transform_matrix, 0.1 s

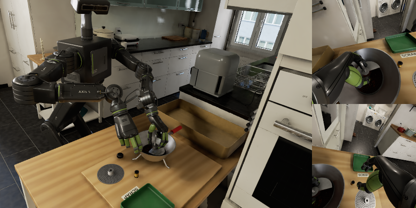R 521 -402 999, 22 15 -96, 67 -74 4, 44, tips 15 18 124, 24 76 125, 6 76 125, -10 41 66, -21 39 60. L 559 -250 910, -3 -38 -92, -99 15 -3, 32, tips 15 -23 124, 24 -70 125, 6 -70 125, -10 -40 66, -21 -39 59. Base. Camera 766 -1016 1527, -25 86 -45, 94 33 10
right matrix: 0.711 0.668 0.220 0.521 0.652 -0.743 0.151 -0.402 0.264 0.036 -0.964 0.999; gripper: 0.044; thumb: 0.015 0.018 0.124; index: 0.024 0.076 0.125; middle: 0.006 0.076 0.125; ring: -0.010 0.041 0.066; little: -0.021 0.039 0.060
left matrix: -0.151 -0.988 -0.028 0.559 -0.913 0.151 -0.379 -0.250 0.379 -0.032 -0.925 0.910; gripper: 0.032; thumb: 0.015 -0.023 0.124; index: 0.024 -0.070 0.125; middle: 0.006 -0.070 0.125; ring: -0.010 -0.040 0.066; little: -0.021 -0.039 0.059
base: 0.000 0.000 0.000

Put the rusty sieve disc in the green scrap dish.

right matrix: 0.711 0.668 0.220 0.521 0.651 -0.743 0.151 -0.402 0.264 0.035 -0.964 0.999
left matrix: -0.151 -0.988 -0.028 0.559 -0.913 0.151 -0.379 -0.250 0.378 -0.032 -0.925 0.909; gripper: 0.023; thumb: 0.015 -0.028 0.124; index: 0.024 -0.066 0.125; middle: 0.006 -0.066 0.125; ring: -0.010 -0.040 0.065
